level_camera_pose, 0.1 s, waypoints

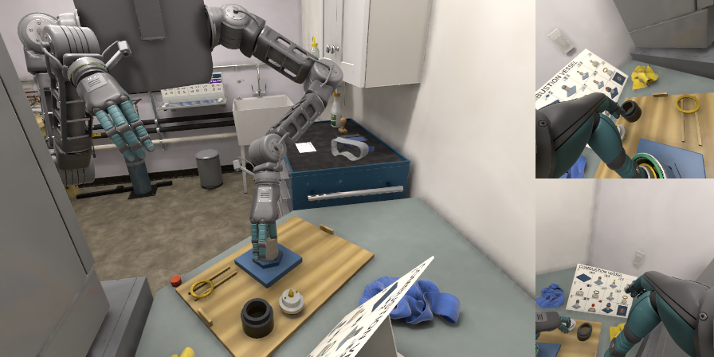R -238 156 516, 33 94 1, 43 -14 -89, 96, tips 15 -12 123, 21 106 124, 4 106 125, -13 107 122. L -46 451 597, 0 100 0, 10 0 100, 96, tips 16 9 123, 23 -104 125, 6 -106 125, -10 -40 66. Base. Camera 589, -3 43 90, 100 7 0
R441539379533594501543486411096t500500500i500500500m500500500r500500500 L489613399500600500510500600096t500500500i500500500m500500500r500500500 B500500500

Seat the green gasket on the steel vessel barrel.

L488613400500600500509500600096t500498501i499499500
